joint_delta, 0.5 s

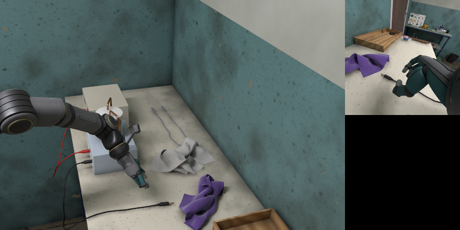R joints 0 64 31 72 93 -70 -10, 636 46 80, 55 -5 -83, -9 -100 0, 14, tips 14 21 90, 14 58 92, 6 37 62. Torso joints 583. Base. Camera 406 -818 836, 29 82 -50, 95 -31 4

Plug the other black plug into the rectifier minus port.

R500597466396466548504500t499500500m499499500 B500500500
